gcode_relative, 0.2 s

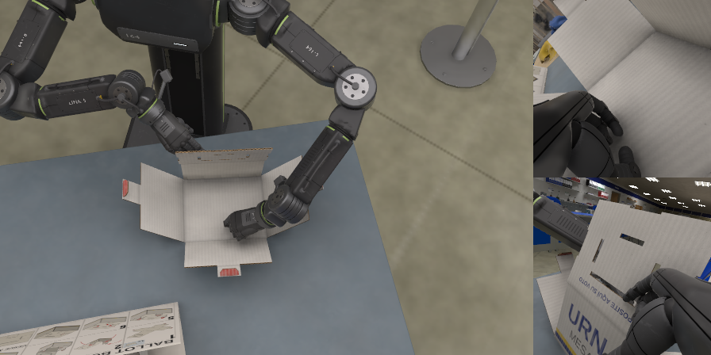R 361 145 183, -18 53 -83, 77 60 21, 51, tips 13 -4 104, 12 82 106, 5 37 62, -8 34 55, -18 33 50. L 473 275 -2, -5 -1 -100, -25 97 0, 6, tips 15 -26 88, 15 -53 89, 6 -36 61, -8 -34 54, -18 -33 49. Base. Camera 1067 343 1489, -44 -2 -90, -16 98 6

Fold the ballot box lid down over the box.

T1 G91 G1 X-0.5 Y1.6 Z1.2 A0.0 B0.0 C-0.4 S51.8
T2 G91 G1 X0.0 Y0.0 Z0.0 A0.0 B0.0 C0.0 S11.3
